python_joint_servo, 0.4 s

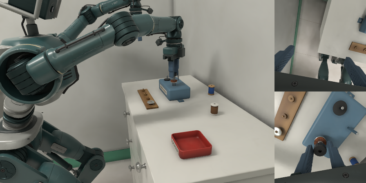R joints 112 1 -117 50 -56 87 88, 573 -32 111, -1 0 -100, 72 69 -1, 31. L joints 133 43 -114 80 -61 103 -146, 482 280 245, 0 0 -100, 0 -100 0, 110. Torso joints 243. Base. Camera 259 -879 371, 16 92 -35, 98 -19 -7
right.servo_j([1.960, 0.024, -2.038, 0.868, -0.978, 1.513, 1.540])
right.gripper.move(0.031)
left.servo_j([2.328, 0.746, -1.985, 1.389, -1.066, 1.795, -2.556])
left.gripper.move(0.110)
torso.move(0.243)
base.move(0.000, 0.000, 0.000)

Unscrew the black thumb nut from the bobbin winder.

right.servo_j([2.007, -0.005, -2.159, 0.863, -0.855, 1.471, 2.398])
